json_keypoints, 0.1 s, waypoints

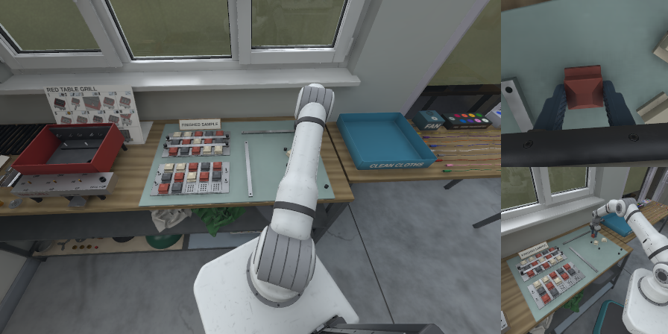R 568 -479 29, -1 0 -100, -86 50 1, 39. Base. Head -27 52. Camera -9 116 793, 55 -28 -79, -46 -89 0
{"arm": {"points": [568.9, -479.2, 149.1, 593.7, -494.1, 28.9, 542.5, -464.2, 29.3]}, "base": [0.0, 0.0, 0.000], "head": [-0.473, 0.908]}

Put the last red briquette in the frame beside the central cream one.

{"arm": {"points": [569.0, -479.1, 149.4, 589.8, -491.7, 29.1, 545.5, -466.1, 29.7]}, "base": [-0.1, 0.0, 0.000], "head": [-0.459, 0.903]}
